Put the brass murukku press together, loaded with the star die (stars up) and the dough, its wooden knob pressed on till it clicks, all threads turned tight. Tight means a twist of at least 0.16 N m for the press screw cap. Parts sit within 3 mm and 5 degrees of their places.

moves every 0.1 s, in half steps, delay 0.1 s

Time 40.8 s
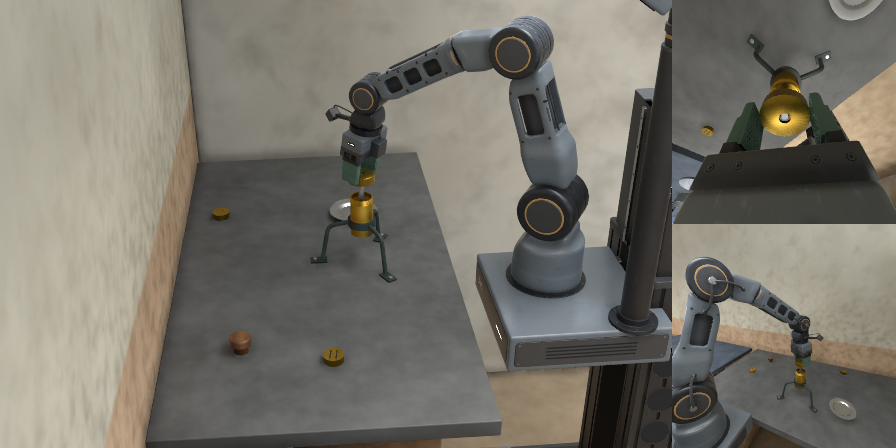C529 R508712684487599509559500581058e581627642

R500500500
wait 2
R500512500
R500524500
R500530500
R500530500
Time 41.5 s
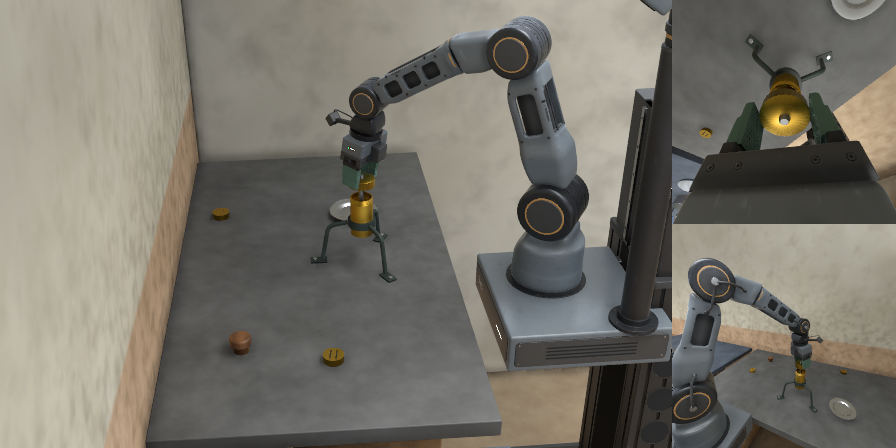C529 R508716684488599509559500581058e579628643

R500528500
R500524500
R500518500
R500514500499504501500
R501508501499522501500
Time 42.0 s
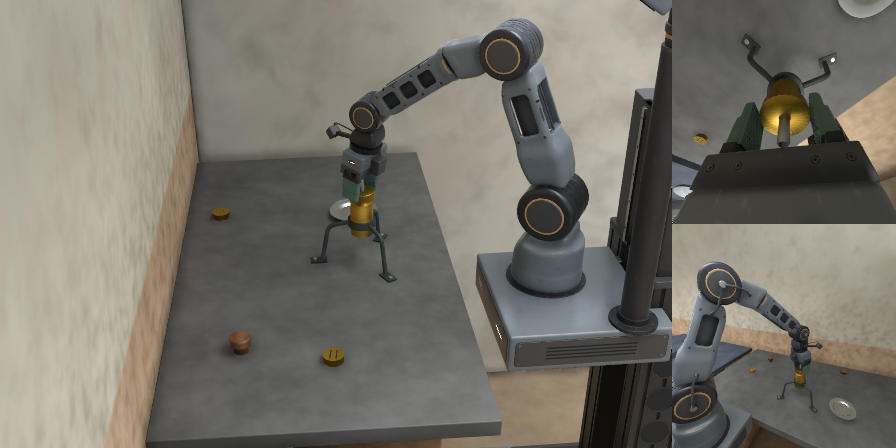C529 R508722684487599509559500581058e577629645

R503504503500544500500
R503504503499554499500
R504504504497556500500
R506506503499556501500
R506506503500552500500
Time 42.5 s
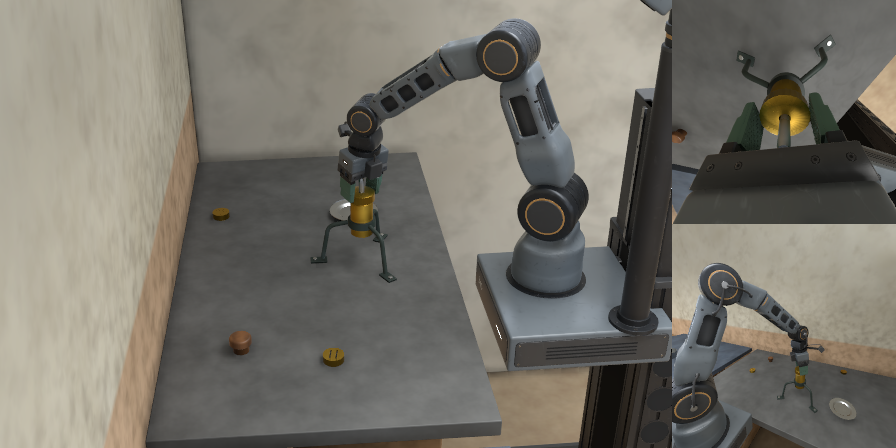C529 R508723685492599513587500549058e575629644

R504506501500532500500
hold
hold
R500500500
hold
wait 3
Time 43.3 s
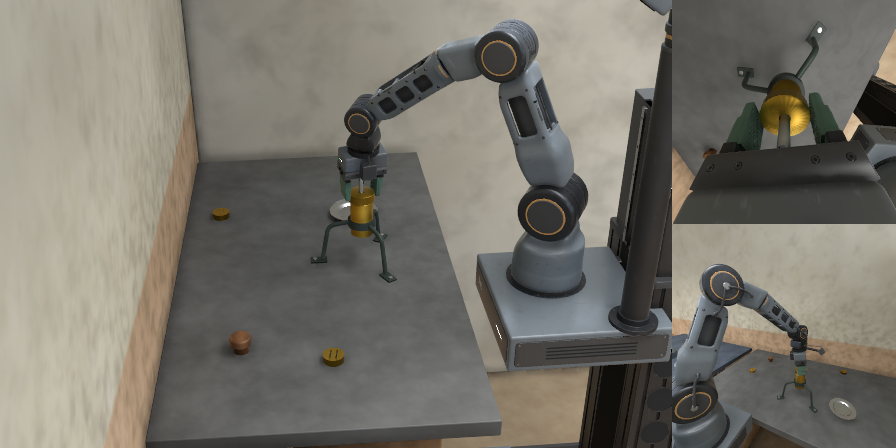C529 R508723685495599515595500531058e575629644

hold
hold
hold
R500500500500500500512
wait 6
R500502500496480499500
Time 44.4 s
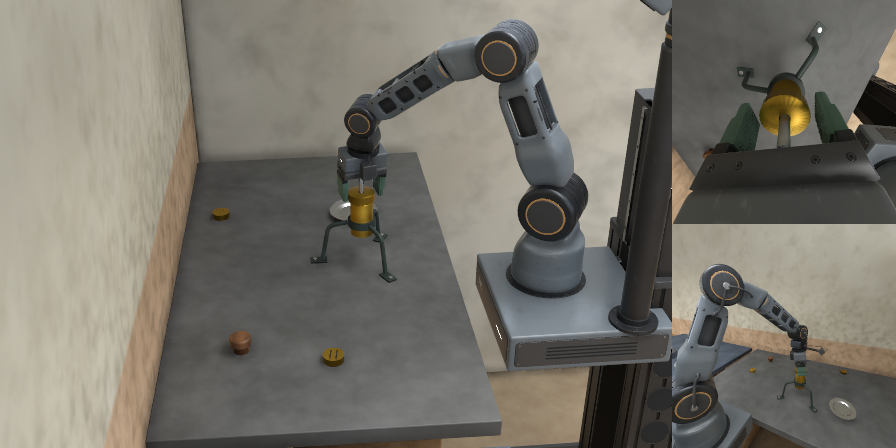C529 R508723685495599514594500533070e575629644

R500504497493450496500
R500506497494432495500
R500504497494428495500
R501502496494426495500
R503500497495426493500
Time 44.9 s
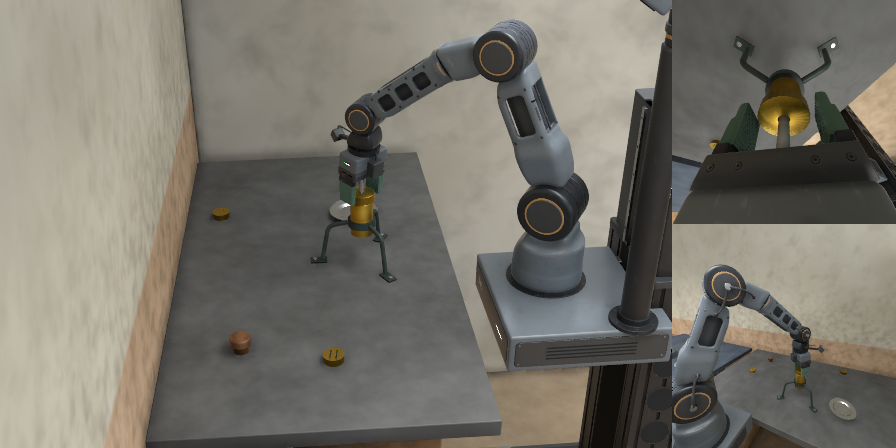C529 R508724684493600505561500579070e574630646

R503500497497426494500
R500500497498426496500
R501500499500426494500
R501500499500426494500
R501500499501426496500
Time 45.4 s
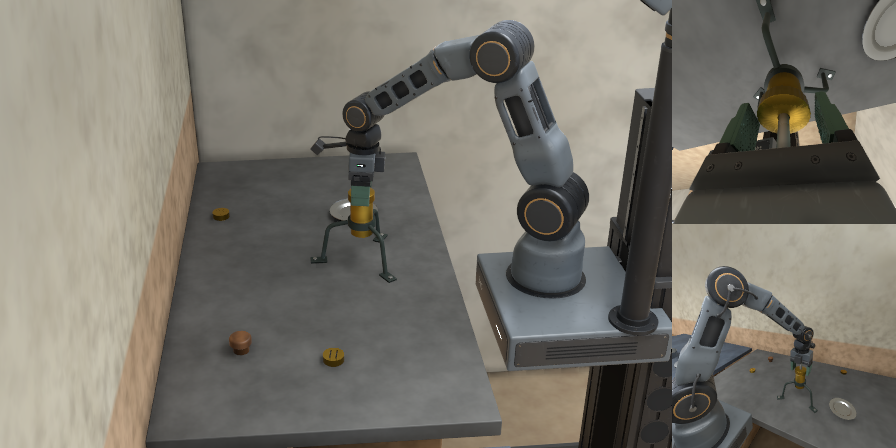C529 R509724683497600499495501600070e573631647

R503500500503426497500
R501500501503426497500
R500500500501426499500
R500500500501426499500
R500500500501426499500
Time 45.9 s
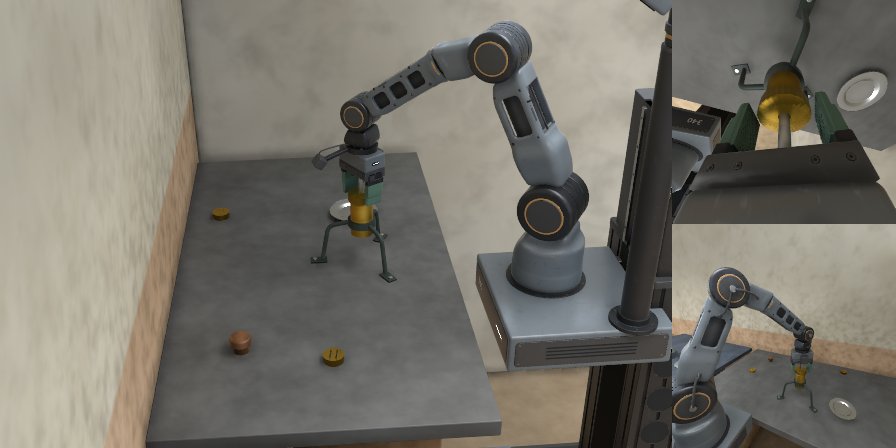C529 R509724683500600500426500567070e572631647

R500500500500446500500
R500500500500476500500
hold
R500500500
R500500500500500500475
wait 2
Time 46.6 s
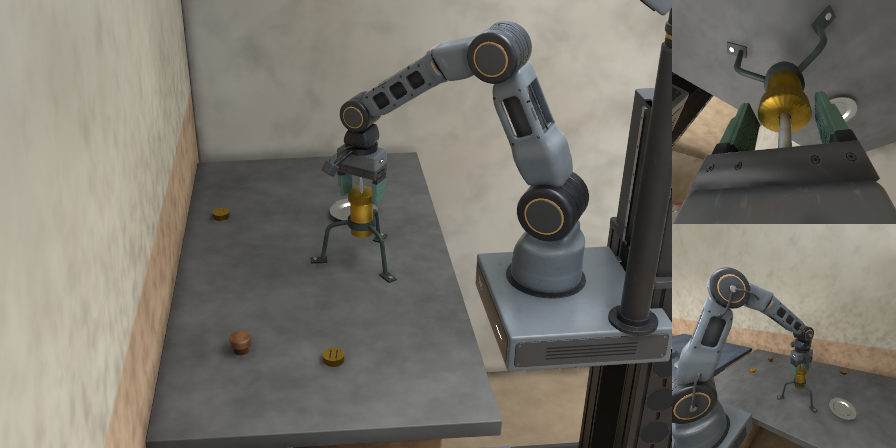C529 R509724683500600499415500552070e572631647

hold
hold
hold
hold
R503500500500532500500
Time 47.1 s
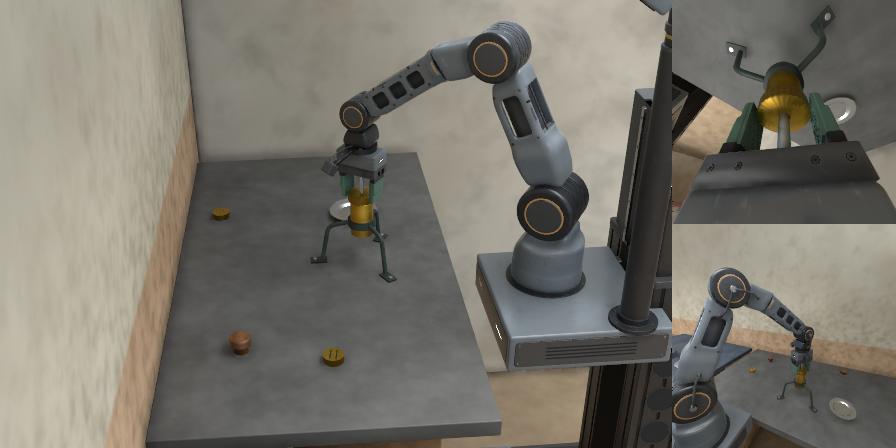C529 R509724683500600500415500553058e572631647

R503500500500580500500
R503500500499610499500
R503500500499618499500
R501500499499618499500
R501500499497618500500
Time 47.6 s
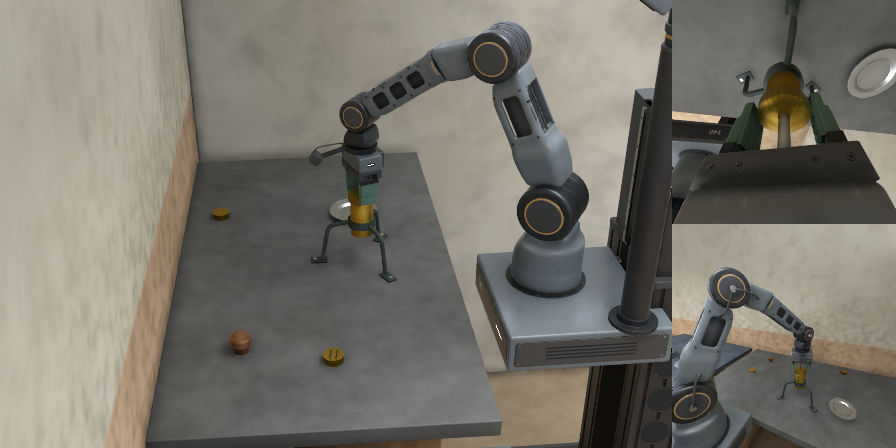C529 R509724683500600500493500600058e572631647

R501500501497618500500
R501500501497618500500
R501500501497618500500
R501500501499618501500
R501500501499618501500
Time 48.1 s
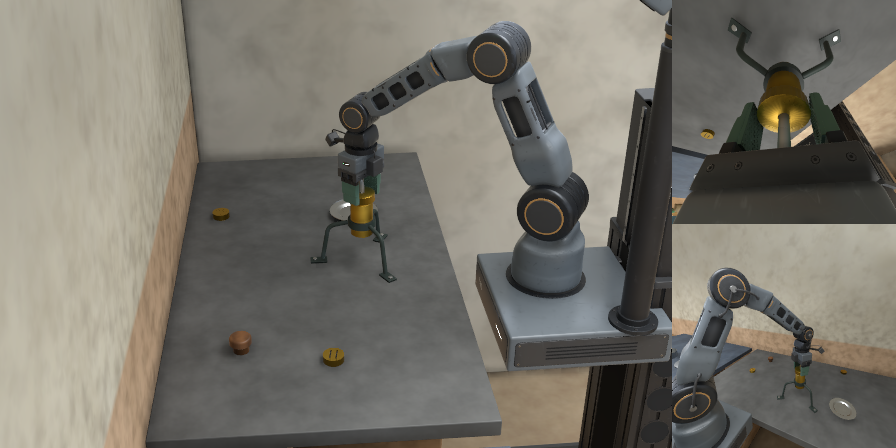C529 R509724683501600500587499549058e572631647

R501500501499618501500
R501500501499618501500
R501500501499618501500
R501500501499618501500
R501500501500618503500
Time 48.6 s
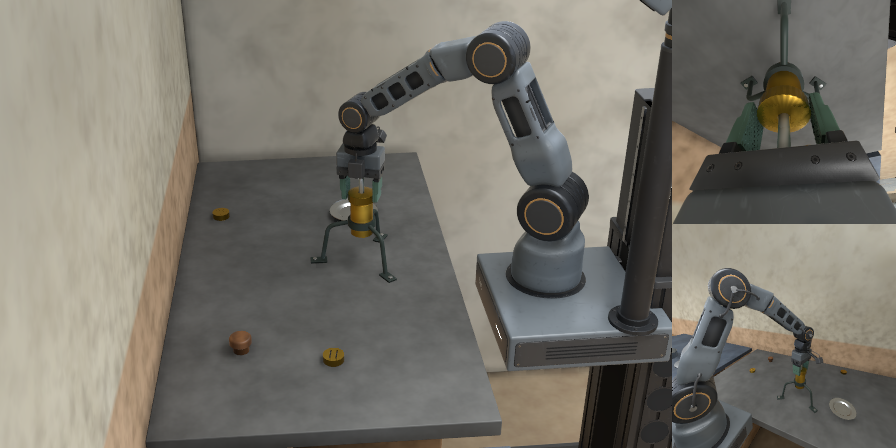C529 R509724683501600499588499453058e572631648

R504500501501618501500
R504500501500618500500
R504500501500618500500
R504500501500618500500
R504500501500586500500
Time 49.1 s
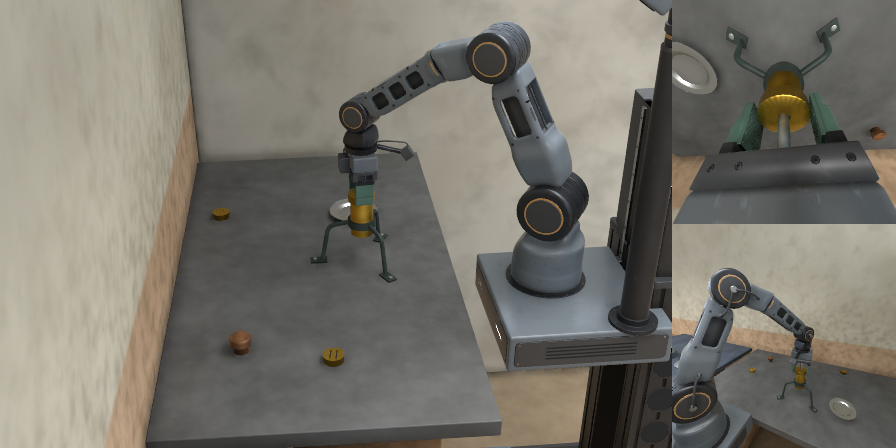C529 R509724683500600499495499400058e572631648

R503500500500538500500
hold
hold
R500500500500500500500
hold
hold
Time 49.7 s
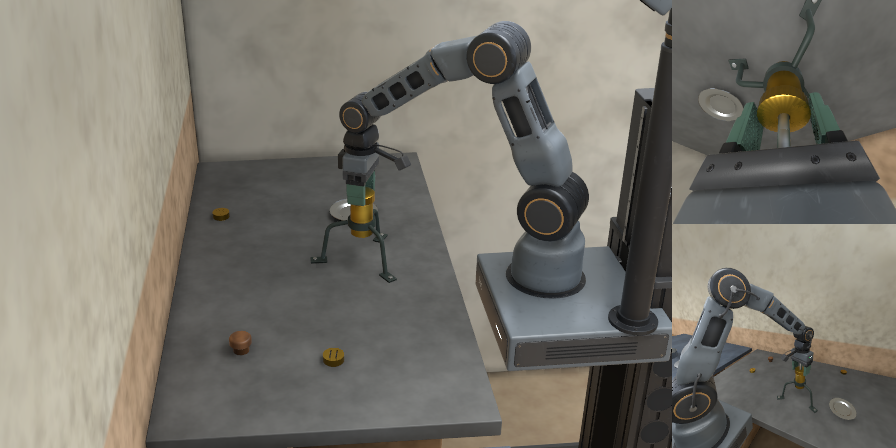C529 R509724683500600500467499406058e572631648

hold
R500500500500500500510
R500500500500500500508
hold
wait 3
R500500500500494500500
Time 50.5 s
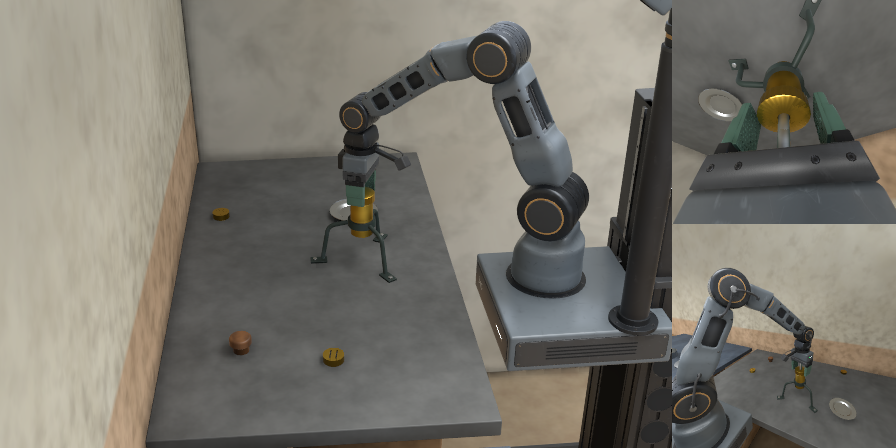C529 R509724683500600500468499405066e572631648

R503500500500454500500
R504500501500410500500
R501500501501388499500
R500500500501384499500
R500500500500384500500
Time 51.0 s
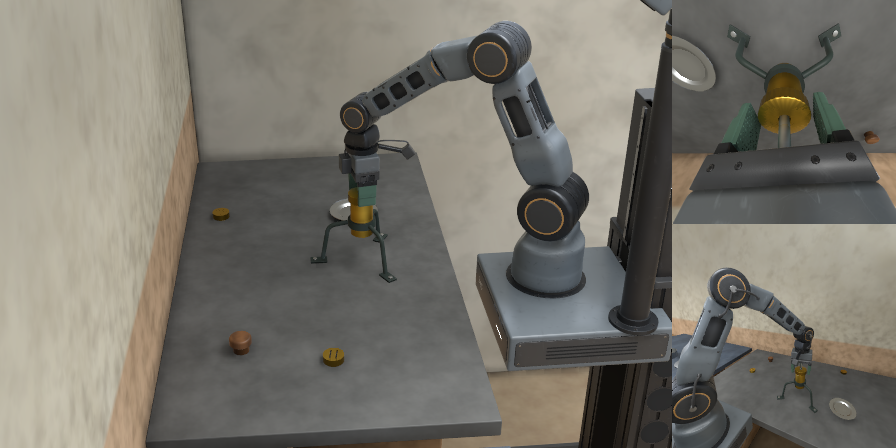C529 R509724683500600500544500410066e572631648

R500498500500384500500
R500500500500382500500
R500500500500382500500
R500500500500384500500
R500500500500384500500
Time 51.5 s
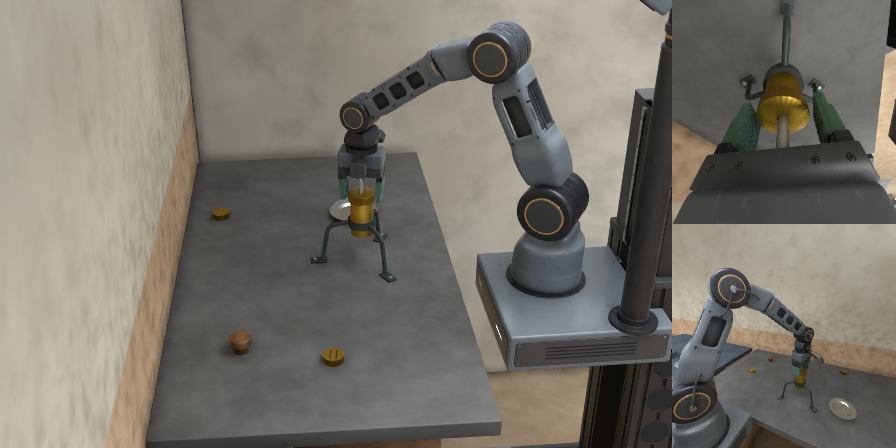C529 R509724683500600499599500511066e572631648

R500500500500384500500
R500500500500384500500
R500500500501384501500
R500500500501384501500
R500500500500384500500
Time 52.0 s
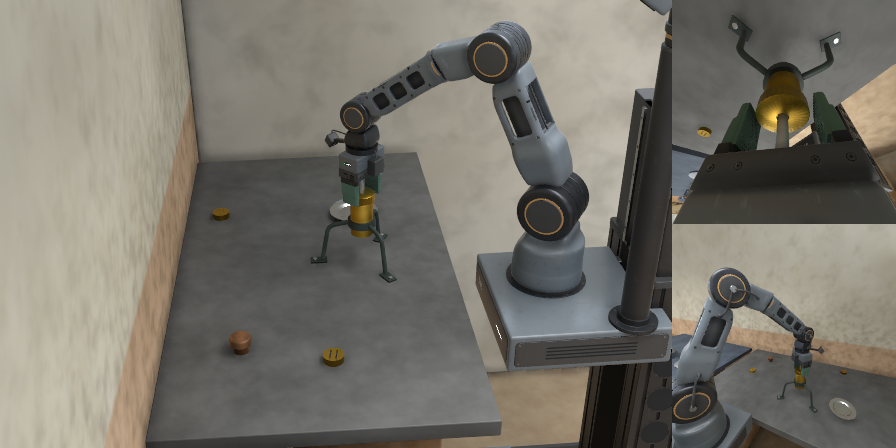C529 R509724683500600499534501594066e572631647

R500500500500384500500
R500500500500384500500
R500500500503382500500
R500500500503382500500
R500500500500384500500
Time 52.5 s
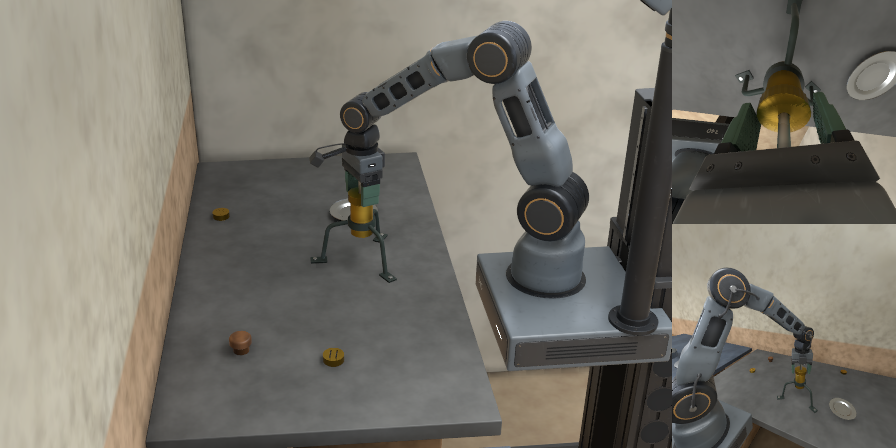C529 R509724683500600500439500579066e572631647

R500498500500384500500
R500500500500390500500
R500500500500428500500
R500500500500474500500
hold
